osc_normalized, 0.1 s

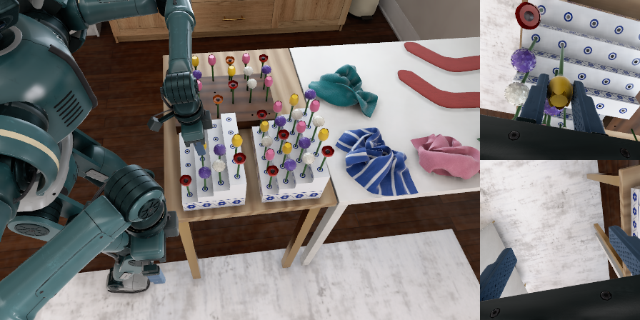R 315 -363 318, 0 0 -100, 0 100 0, 110. L 401 -62 217, 14 0 -99, -1 100 -1, 28. Base. Camera 418 -599 945, 9 55 -83, 99 -11 3

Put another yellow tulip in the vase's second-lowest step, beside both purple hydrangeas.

[0.000, 0.000, 0.000, 0.000, 0.000, 0.000, -1.00, 0.005, -0.003, -0.012, 0.000, 0.000, 0.000, 0.64, 0.000, 0.000, 0.000]
